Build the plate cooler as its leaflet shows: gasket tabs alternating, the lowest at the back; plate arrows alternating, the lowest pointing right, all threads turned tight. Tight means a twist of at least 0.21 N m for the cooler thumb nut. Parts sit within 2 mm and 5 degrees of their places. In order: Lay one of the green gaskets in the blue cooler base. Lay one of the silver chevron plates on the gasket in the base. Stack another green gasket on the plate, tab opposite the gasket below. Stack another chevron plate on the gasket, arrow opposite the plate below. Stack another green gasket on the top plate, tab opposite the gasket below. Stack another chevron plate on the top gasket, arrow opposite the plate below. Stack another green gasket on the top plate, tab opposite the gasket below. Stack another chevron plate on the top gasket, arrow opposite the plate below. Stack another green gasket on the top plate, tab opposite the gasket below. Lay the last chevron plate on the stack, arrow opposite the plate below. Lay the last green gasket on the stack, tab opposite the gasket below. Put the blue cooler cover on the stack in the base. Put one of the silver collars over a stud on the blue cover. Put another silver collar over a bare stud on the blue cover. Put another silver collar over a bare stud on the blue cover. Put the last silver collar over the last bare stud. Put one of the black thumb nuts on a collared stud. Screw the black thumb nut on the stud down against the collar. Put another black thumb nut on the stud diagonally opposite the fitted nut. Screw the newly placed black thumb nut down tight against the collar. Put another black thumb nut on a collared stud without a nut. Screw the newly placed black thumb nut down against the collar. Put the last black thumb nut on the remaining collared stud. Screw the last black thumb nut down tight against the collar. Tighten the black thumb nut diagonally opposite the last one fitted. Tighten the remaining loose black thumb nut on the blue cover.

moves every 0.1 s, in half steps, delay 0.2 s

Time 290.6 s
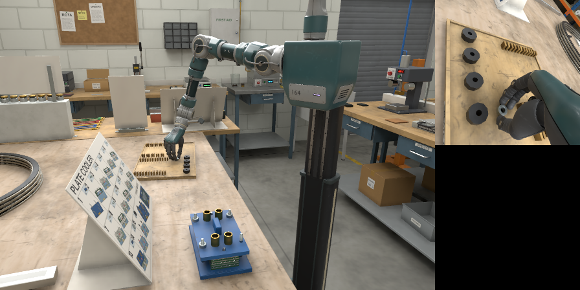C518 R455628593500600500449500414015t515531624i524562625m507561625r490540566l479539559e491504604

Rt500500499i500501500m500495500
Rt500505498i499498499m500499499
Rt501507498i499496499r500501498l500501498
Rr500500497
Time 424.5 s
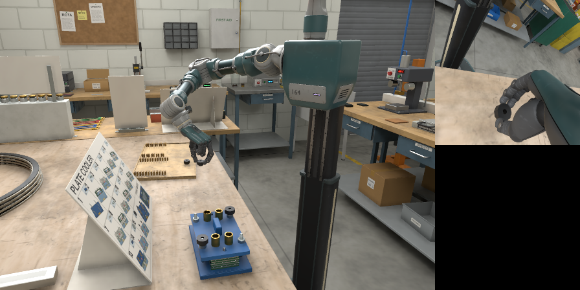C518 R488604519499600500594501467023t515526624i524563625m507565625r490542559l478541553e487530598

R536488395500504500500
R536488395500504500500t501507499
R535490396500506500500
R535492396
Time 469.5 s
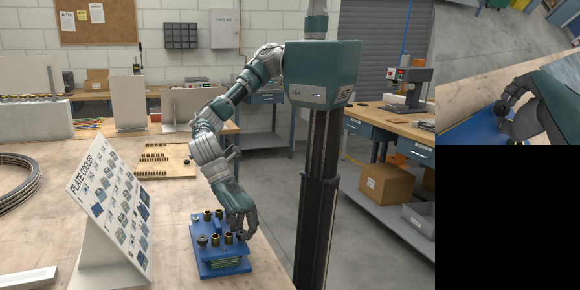C518 R516613419497600500579502438027t515528624i524572625m506568625r490540564l478539557e494567514

R504498502t500513496i499492499m500493497r500500498l501500498
Rt501519493i499488497m500489496r500500497
Rt500513496i499493498m500491497l501501497
R503498500501504501500t501514496i499492498m499490497r500500497l501500497
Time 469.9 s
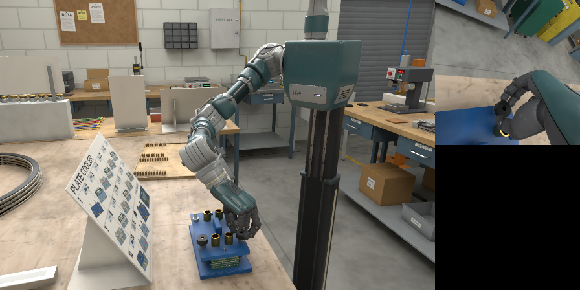C518 R516612419499600499592501461022t516531624i524569625m506567625r490540565l479539558e495563506

R503498500501526501500r500500497l500500498
R503498500500554500500l500500498
R501498501499582499500m500492497r500500497l500500498
R501498501499598499500e501540565
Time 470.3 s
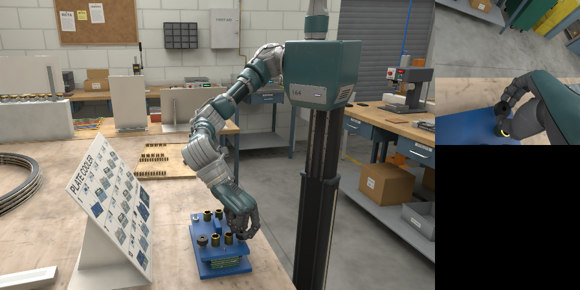C518 R516612419498600500587502451021t516531624i524568625m506566625r491540561l479539555e495564507

R501498501499606499500r500501497l500501498e527558555
R501498501499608499500t500518494i499491498m500490496
R501500501499608499500t500520492i499489497m500489495e555558520
R501500501500606500500t500517494i499491498m500490496l500501499
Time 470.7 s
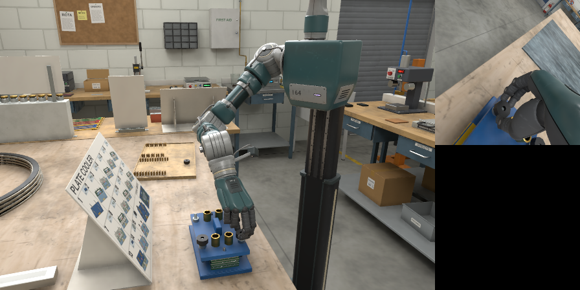C518 R517612419498600500535501406021t517531624i524569625m506566625r491541558l479540552e496573520

R501500501500594500500t500507498i499497499m500497499l501500500
R500500500500576500500t500499500i499501500m500501500l500499501
R500500500500546500500t500499500i500502500m500502500r500500501l500499501
Rt500499500i500502500m500502500
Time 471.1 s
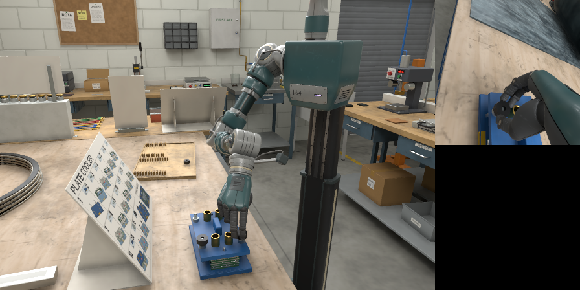C518 R517612419499600500466499406022t517531624i524569625m506566625r491541557l479541552e508583522

R499500501500504503500t501499500i500503500m499502500
Ri500501500
Ri500498500m499502501
Rt501499500i500498500m499504501
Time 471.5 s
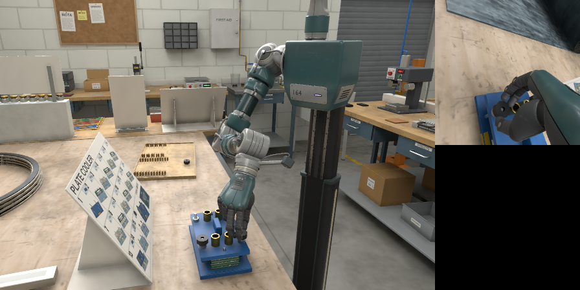C518 R517612419498600499453499412027t516527624i524571625m507568625r491541558l478540553e513586520

Ri500499500m499505501
Rt501499500i500501500m499506501
Rt500499500
Rm499505501
hold
R500500503
R498478507503498500500
R495452515501494499500m499504501
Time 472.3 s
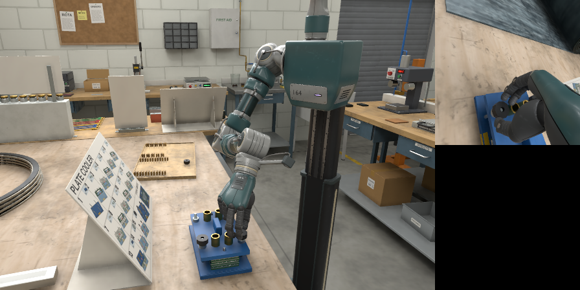C518 R517611419498600499453498412030t517526624i524571625m506571625r491541558l478540553e513586520

R486450541500484500500t500499500
R482470572500474500500t499497500i500501500m500498500r500500502l500499503
R476488594501466501500t498496500m501497499l500499504
R473496602500462500500r499501504l500500503
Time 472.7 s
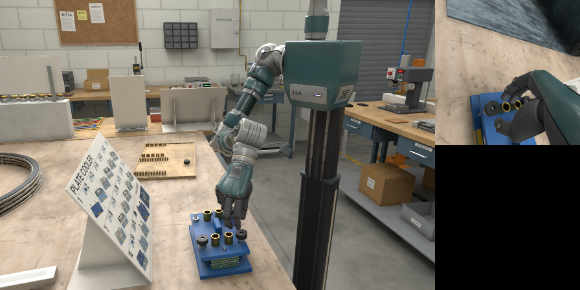C518 R515605423498600499457499410032t517526624i524571625m505575626r491541558l478540553e509584522

R471498604500462500500i500501500r499500504l501500502e447472619
R473498605500464500500l501500502e451460623
R473498605500466500500r500500502
R473498605500466500500r500500502l500500502
